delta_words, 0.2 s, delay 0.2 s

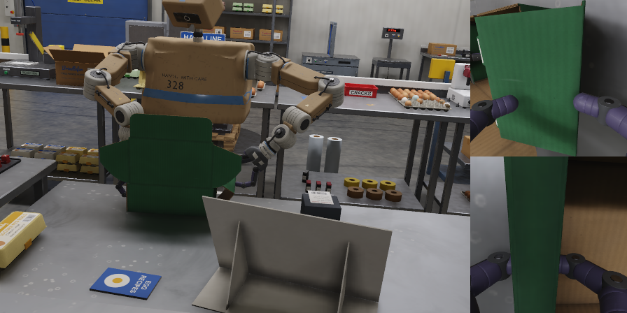R -309 677 1606, 6 100 0, 100 -6 -3, 4, tips 0 -20 130, 0 0 129. L 16 580 1598, -73 68 2, 68 73 -2, 50, tips 0 31 133, 0 -36 136. Base. Camera 693, 2 30 95, 100 -6 0

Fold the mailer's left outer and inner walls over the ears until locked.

R right 4 down 3 away 1 tipright 1 close 4t500515492i500482487 L left 51 up 23 away 2 tipleft 1 open 3t500503503i500500500 B500500500
